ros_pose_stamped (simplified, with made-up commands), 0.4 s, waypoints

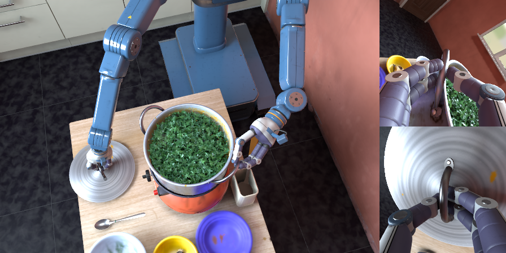R 564 -635 42, 6 -27 -96, -19 94 -28, 0, tips 0 -4 145, 12 6 146, -12 5 146. L 800 -178 401, 53 -83 -19, -46 -47 76, 4, tips 0 12 145, 12 -7 146, -12 -10 147. Camera 1133 -375 1381, -44 8 -90, 24 97 -3
right_pose: {position: {x: 0.5641, y: -0.6353, z: 0.0424}, orientation: {x: -0.097, y: 0.985, z: -0.140, w: 0.015}}
right_gripper: {position: 0.0000}
right_thumb: {thumb_x: 0.0000, thumb_y: -0.0042, thumb_z: 0.1449}
right_index: {index_x: 0.0115, index_y: 0.0059, index_z: 0.1463}
right_middle: {middle_x: -0.0115, middle_y: 0.0051, middle_z: 0.1463}
left_pose: {position: {x: 0.7997, y: -0.1776, z: 0.4011}, orientation: {x: 0.770, y: -0.047, z: 0.376, w: 0.514}}
left_gripper: {position: 0.0039}
left_thumb: {thumb_x: 0.0000, thumb_y: 0.0121, thumb_z: 0.1452}
left_index: {index_x: 0.0115, index_y: -0.0074, index_z: 0.1458}
left_middle: {middle_x: -0.0115, middle_y: -0.0102, middle_z: 0.1469}

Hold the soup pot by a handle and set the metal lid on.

right_pose: {position: {x: 0.5655, y: -0.6331, z: 0.1062}, orientation: {x: -0.104, y: 0.984, z: -0.141, w: 0.015}}
right_thumb: {thumb_x: 0.0000, thumb_y: 0.0047, thumb_z: 0.1419}
right_index: {index_x: 0.0115, index_y: 0.0011, index_z: 0.1444}
right_middle: {middle_x: -0.0115, middle_y: -0.0007, middle_z: 0.1444}
left_pose: {position: {x: 0.7997, y: -0.1768, z: 0.4011}, orientation: {x: 0.770, y: -0.046, z: 0.376, w: 0.514}}
left_gripper: {position: 0.0000}
left_thumb: {thumb_x: 0.0000, thumb_y: 0.0050, thumb_z: 0.1418}
left_index: {index_x: 0.0115, index_y: -0.0047, index_z: 0.1442}
left_middle: {middle_x: -0.0115, middle_y: -0.0036, middle_z: 0.1444}
